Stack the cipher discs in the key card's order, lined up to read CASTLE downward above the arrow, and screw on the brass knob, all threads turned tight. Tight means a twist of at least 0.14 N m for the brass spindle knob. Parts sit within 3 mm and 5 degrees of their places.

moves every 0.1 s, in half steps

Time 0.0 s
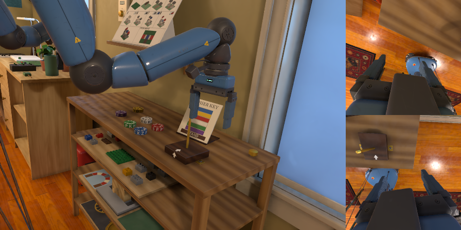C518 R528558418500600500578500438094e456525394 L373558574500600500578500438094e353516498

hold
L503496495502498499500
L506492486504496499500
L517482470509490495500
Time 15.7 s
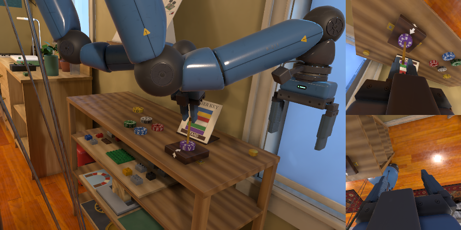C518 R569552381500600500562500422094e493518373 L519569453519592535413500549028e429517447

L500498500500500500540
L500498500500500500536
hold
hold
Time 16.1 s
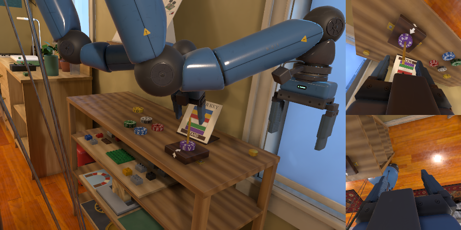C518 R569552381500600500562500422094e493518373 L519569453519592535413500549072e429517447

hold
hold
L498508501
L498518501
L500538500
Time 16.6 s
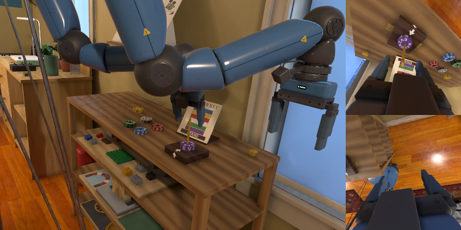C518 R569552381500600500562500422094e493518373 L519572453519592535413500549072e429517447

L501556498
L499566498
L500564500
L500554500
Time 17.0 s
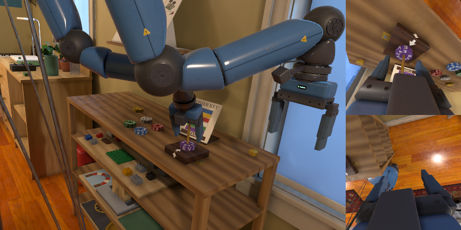C518 R569552381500600500562500422094e493518373 L519586453519592535413500549072e430517447

L499542498
L499528498
L500516500500500500460
L498508501500500500460
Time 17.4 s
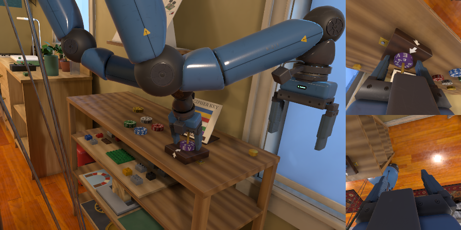C518 R569552381500600500562500422094e493518373 L519591453519592535413500549072e432516447

L498504501500500500460
hold
L500500500500500500460
L500500500500500500490
L500500500500500500490
L500500500500500500490
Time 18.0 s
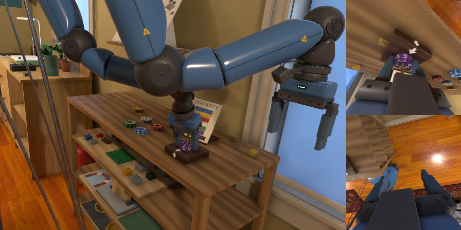C518 R569552381500600500562500422094e493518373 L518592453519592535413500549051e432516447

hold
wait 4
L500498500500508500500
L500498500500518500500
L500498500500526500500
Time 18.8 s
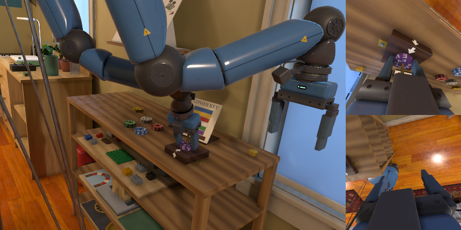C518 R569552381500600500562500422094e493518373 L519592453522592533418499557051e430516447

L500498500500534500500
L500498500500536500500
L500498500500532500500
L500500500500524500500
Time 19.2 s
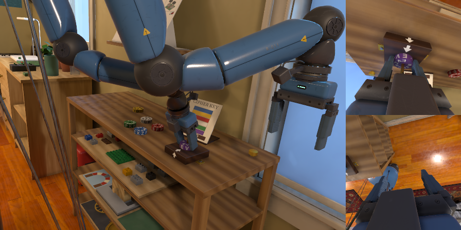C518 R569552381500600500562500422094e493518373 L519591453529592527434499575051e425519449

L500500500499516498500
L500500500500508500500
L500502500500502500521
hold
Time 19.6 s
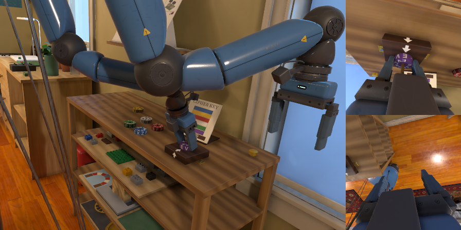C518 R569552381500600500562500422094e493518373 L519592452531592525438500579051e424519449

hold
hold
hold
hold
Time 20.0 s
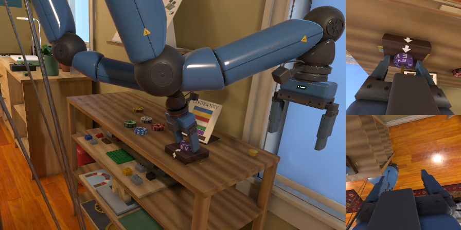C518 R569552381500600500562500422094e493518373 L519592453531592525438500579072e424519449

hold
hold
L498488499
L491474498
L471466502498496501503
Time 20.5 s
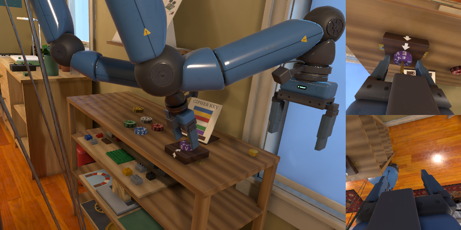C518 R569552381500600500562500422094e493518373 L517588452531592525438500578072e422520450

L448464506497490503500
L425474523495484504500
L412486543495478504500
L415496566497476503500
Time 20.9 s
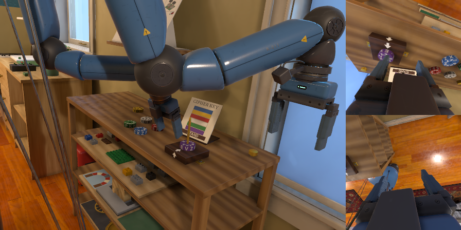C518 R569552381500600500562500422094e493518373 L501583459526593525428501569075e408524452

L425500581499474502500
L431502588499474502500
L432502590499474502500
L432504590501474502500
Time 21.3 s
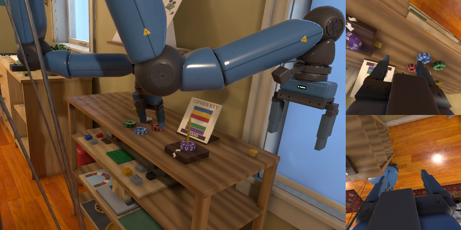C518 R569552381500600500562500422094e493518373 L485583478519594528416501554075e396525454

L434506591501474502500
L434506591501476502500
L436506591502476501500
L441506585502476501500
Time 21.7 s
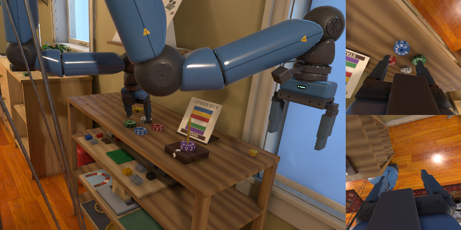C518 R569552381500600500562500422094e493518373 L471585498513594531407500537075e389525453

L449506577502478499500
L457508562502482499500
L465510547502488501500
L478510531502492501500
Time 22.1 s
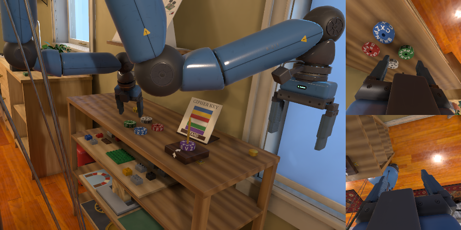C518 R569552381500600500562500422094e493518373 L462587510509594532403500526075e388525451

L490510515
L498506507500498500500
hold
hold
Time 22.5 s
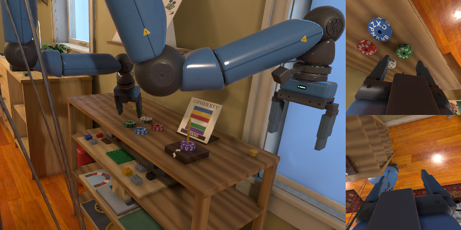C518 R569552381500600500562500422094e493518373 L462588512509594533403500525075e388525452

hold
hold
L500508500
L500516500
L500526500
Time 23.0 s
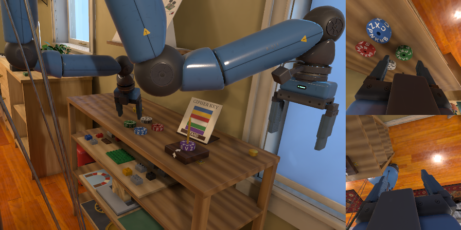C518 R569552381500600500562500422094e493518373 L462590512508594533403500525075e389525452

L500536500
L500534500
L500526500
L500516500
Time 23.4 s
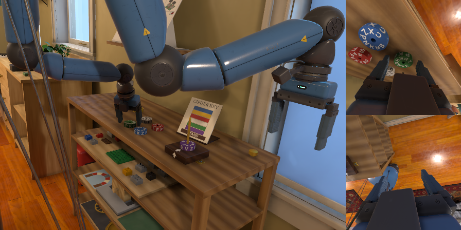C518 R569552381500600500562500422094e493518373 L461597512508594533403500525075e390525452

L498510501502500499460
L500504500502500499460
L500502500500500500460
hold
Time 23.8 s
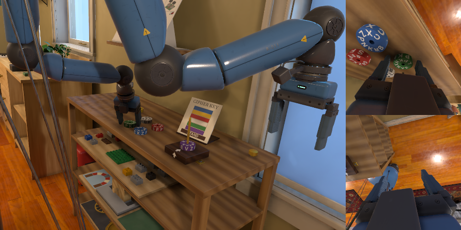C518 R569552381500600500562500422094e493518373 L462598512509594533403500525062e390525452

L500500500500500500460
L500500500500500500460
L500500500500500500490
L498500501500500500490
L498500501500500500490
L500500500
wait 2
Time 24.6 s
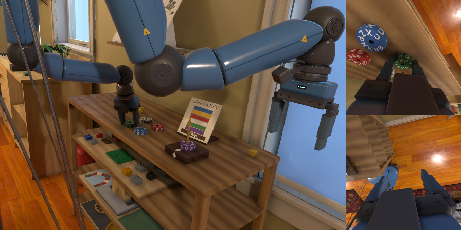C518 R569552381500600500562500422094e493518373 L461598512509594533403500525050e390525452

hold
L503490497
L507480490
L521470478500496500500
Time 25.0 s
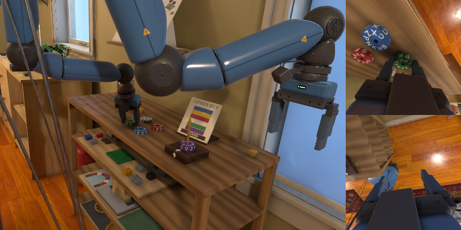C518 R569552381500600500562500422094e493518373 L463596510508594533403500524050e389525452

L537462462500494500500
L552454448500494500500
L557454438498492501500
L561456435498492501500
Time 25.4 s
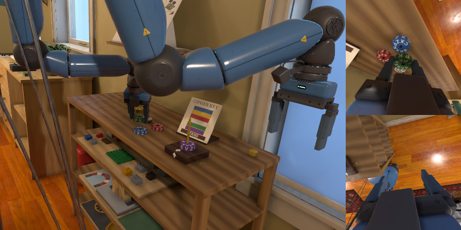C518 R569552381500600500562500422094e493518373 L474586499507594534402500519050e393525454

L563456435498492501500
L563456435498492501500
L563456436500492500500
L563456435500492500500
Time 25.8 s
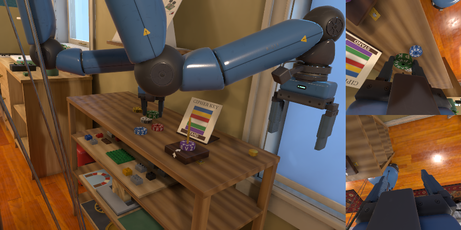C518 R569552381500600500562500422094e493518373 L488576484504594534401500513050e404524456

L563458435498492499500
L561458435498492499500
L561456435500492500500
L563456435500492500500
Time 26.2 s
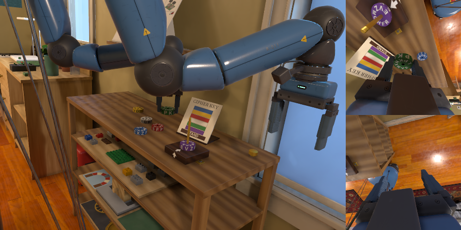C518 R569552381500600500562500422094e493518373 L502567470503594534400500506050e419521453

L563460435500492500500
L558472440500492500500
L553482446500492500500
L543492455500494500500
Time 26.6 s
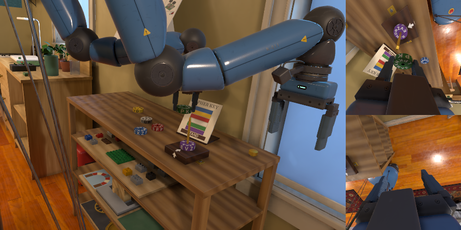C518 R569552381500600500562500422094e493518373 L514561457500594535400500500050e434515448

L533500464500496500500
L520506476
L511504487499498498500
L505502495
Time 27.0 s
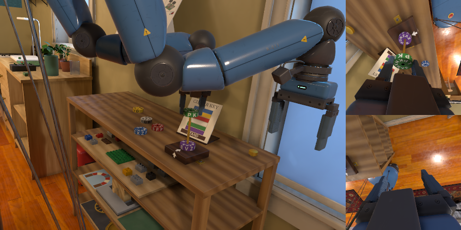C518 R569552381500600500562500422094e493518373 L518562452500594535400500498050e440511446

hold
hold
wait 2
L500504500
L499510502
